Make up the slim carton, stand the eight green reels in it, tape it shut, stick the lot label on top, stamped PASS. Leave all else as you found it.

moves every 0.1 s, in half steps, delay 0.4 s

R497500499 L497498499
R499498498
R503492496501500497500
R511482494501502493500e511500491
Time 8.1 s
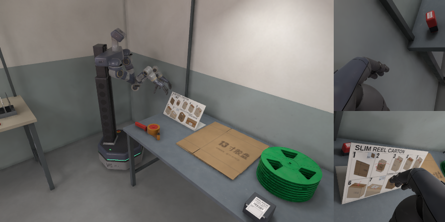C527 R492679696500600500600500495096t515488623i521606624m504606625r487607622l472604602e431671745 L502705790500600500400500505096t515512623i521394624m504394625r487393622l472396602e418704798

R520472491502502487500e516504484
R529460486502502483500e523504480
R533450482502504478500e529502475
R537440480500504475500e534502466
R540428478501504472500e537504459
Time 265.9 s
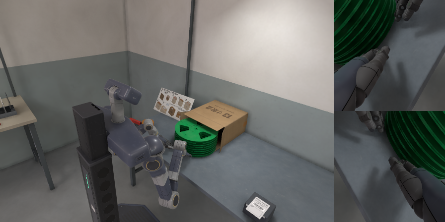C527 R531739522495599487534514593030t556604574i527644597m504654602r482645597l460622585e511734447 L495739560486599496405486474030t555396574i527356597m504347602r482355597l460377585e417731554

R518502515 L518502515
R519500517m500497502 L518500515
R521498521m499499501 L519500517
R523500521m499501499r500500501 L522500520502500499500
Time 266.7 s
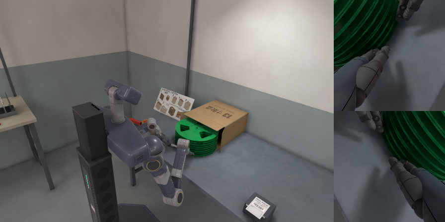C527 R537740528495599487534514593027t556604574i527644597m505649608r483643599l460622585e518731450 L502739566486599496405486474029t555396574i527356597m504349604r482355597l460377585e420728560

R531504531m499508491r500502497 L532504528502498495500
R531504531505502497500m499508491r500501498 L531504527503498494500m500496496
R527502528507502496500m500506492r500500499 L531502527503498494500
R526500527m500506492r500499500 L527502524502500495500
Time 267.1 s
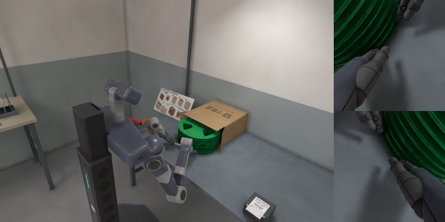C527 R544740534496599490536511593028t556604574i527644597m504650605r482645598l460622585e523729452 L509740572489599497405489472029t555396574i527356597m504348603r482355597l460377585e423726564

R521500521505500497500r500499500 L521500518502500495500m500499498
R512498514r500503496 L513500511m500500499
Lm500498497
Rm501505494 Lm500496494
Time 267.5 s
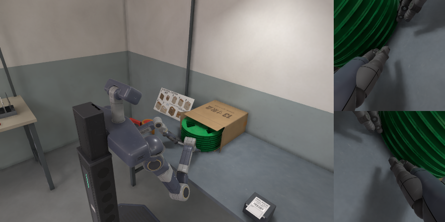C527 R550742541497600493537508593029t556604574i527644597m504653602r482642601l460622585e527726454 L516741578493600498404492471030t555396574i527356597m504347603r482355597l460377585e426724567

hold
hold
R505498504m501504495 L506498503501500497500m500497497
R511498512504500498500 L513498511m501497496
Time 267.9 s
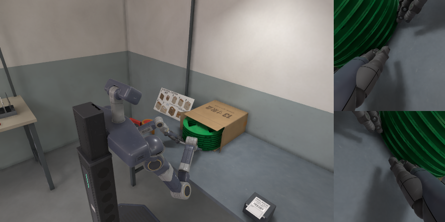C527 R552742543498600494537506593030t556604574i527644597m504653602r483642601l460622585e527726455 L518742580494600498404494471029t555396574i527356597m504348603r482355597l460377585e426723567

R521498522505500497500m501504495r500499500 L523500521501500497500m501497497
R530500529505502497500m501504495r500503496 L532502528502498495500
R535500535506502499500m501504495 L538502532
R536502537506500499500 L540502535502498495500
R537502539507502496500 L543502536503498494500m500496496e523478521
